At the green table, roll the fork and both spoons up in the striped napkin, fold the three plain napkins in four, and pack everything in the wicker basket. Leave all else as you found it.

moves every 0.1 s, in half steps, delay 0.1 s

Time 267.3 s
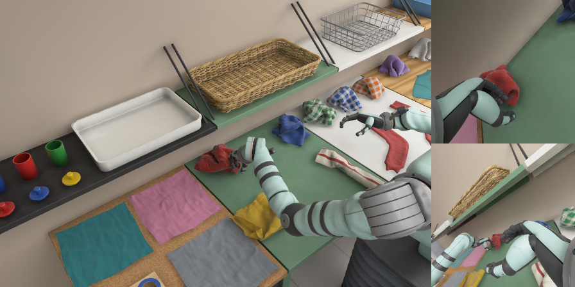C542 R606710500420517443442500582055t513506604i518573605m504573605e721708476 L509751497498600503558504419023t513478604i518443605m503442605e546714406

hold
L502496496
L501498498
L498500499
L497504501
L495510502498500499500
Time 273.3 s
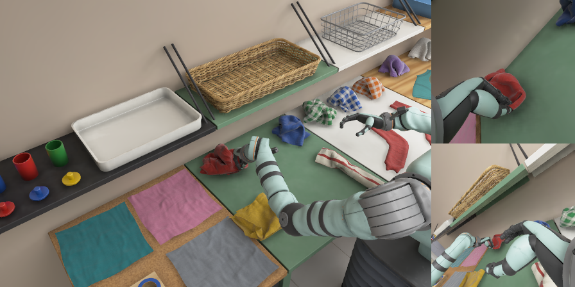C542 R606710500420517443442500582055t513506604i518573605m504573605e721709476 L513750499495600506558508419000t512465604i519460605m504463603e545714405

L516486490502500501500
L507492495
hold
hold
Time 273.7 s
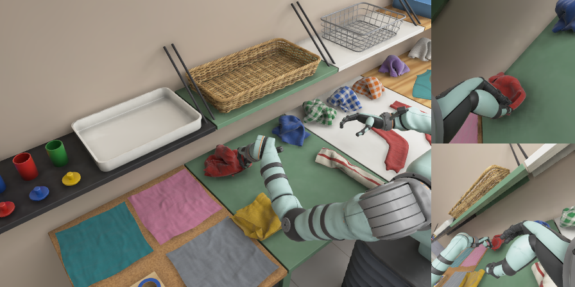C542 R606710500420517443442500582055t513506604i518573605m504573605e721709476 L515748498495600507558509419000t512465604i519460605m504463603e546716404

hold
hold
L508492497501500498500
L518488495504500497500
L531480495508500493500e505510489
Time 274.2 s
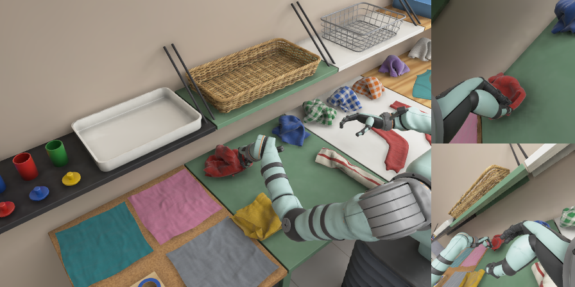C542 R606710500420517443442500582055t513506604i518573605m504573605e721709476 L517747498496600508558509419000t512465604i519460605m504463603e547717403

L544472492510502489500e495508482
L554466490512502488500e502512481
L560460491513502486500e512516484
L559456488514502485500e502510481
